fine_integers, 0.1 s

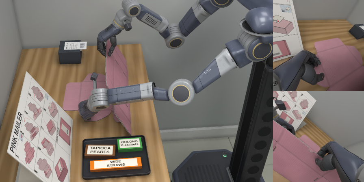R 575 -153 198, -4 1 -100, 100 4 -4, 0, tips 16 44 122, 20 56 124, 4 55 124, -13 55 122, -28 57 110. L 644 21 37, -37 -61 -70, -92 17 34, 31, tips 15 -24 124, 21 -69 126, 4 -70 125, -12 -70 122, -25 -73 109. Base. Camera 590 1272 1080, -8 -79 -61, -100 9 1
57513,-15315,19802,-21484,-22426,328,0,1570,4402,12198,1961,5597,12444,444,5546,12434,-1275,5458,12159,-2794,5689,10983,64447,2060,3733,16311,-17032,2584,3067,1516,-2400,12414,2058,-6934,12554,413,-7000,12512,-1242,-7008,12151,-2453,-7337,10920,0,0,0

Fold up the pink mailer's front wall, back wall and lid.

52733,-15626,20866,-22412,-23005,-1270,0,1833,6601,11172,1971,4107,11756,495,4739,11950,-1196,4705,11785,-2682,5209,10830,64060,2085,3042,16260,-16880,2451,3081,1523,-2350,12423,2056,-6886,12565,412,-6961,12561,-1311,-7209,12216,-3035,-7644,10970,-6,-6,-4
